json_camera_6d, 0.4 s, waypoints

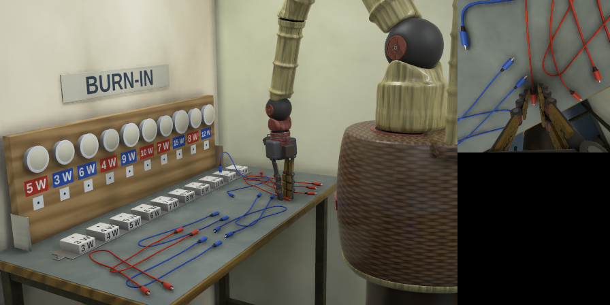R 180 132 1715, 8 98 18, 86 -16 49, 19. Base. Camera 1309, -3 -98 -22
{"arm": {"position": [0.180, 0.132, 1.715], "rotation": [-0.506, -0.117, 0.854, 0.859, -0.161, 0.486], "gripper": 0.019}, "base": [0.000, 0.000, 0.000]}

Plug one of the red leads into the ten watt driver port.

{"arm": {"position": [0.179, 0.136, 1.716], "rotation": [-0.506, -0.116, 0.855, 0.858, -0.170, 0.484], "gripper": 0.000}, "base": [0.000, 0.000, 0.000]}
